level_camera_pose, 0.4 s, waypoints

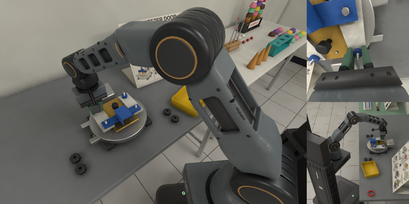R -209 445 403, 0 100 0, -78 0 -62, 23. Base. Camera 529, 1 71 70, 100 -2 0
R448611351500600500422500438023 B500500500

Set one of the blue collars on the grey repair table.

R449599349499600500422500438000
